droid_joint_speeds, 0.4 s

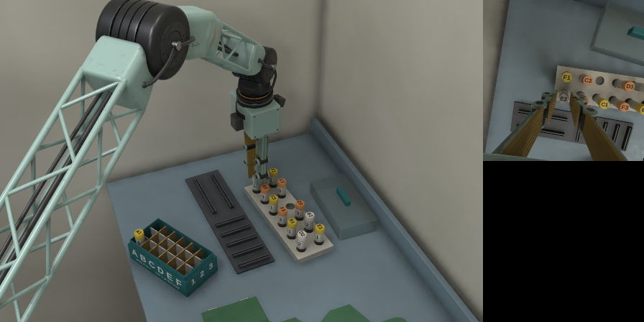R joints 48 59 69 0 51 37, 689 -723 78, 0 0 -100, -100 -10 0, 32. Torso joints 152. Base. Camera -511 -268 1165, 73 -25 -63, -35 -94 -3

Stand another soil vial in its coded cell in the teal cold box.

[0.00, 0.00, 0.00, 0.00, 0.00, 0.00, 0.89, 0.000, 0.000, 0.000, 0.000]
